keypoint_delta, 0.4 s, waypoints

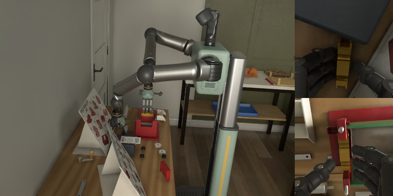R 42 782 1880, 1 100 4, -3 5 -100, 27, tips 0 -23 145, 23 21 146, 0 22 147, -23 21 147. L -133 888 1647, 4 100 1, -97 4 -25, 27, tips 0 24 145, 23 -21 146, 0 -21 146, -23 -21 146. Base. Camera 909, 2 35 94, 100 -6 0

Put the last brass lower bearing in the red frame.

R500500499500500496500500505t500501499i500501500m500500499r500500500 L500499500526499507474501493t500479492i500512497m500513497r500513497 B500500500
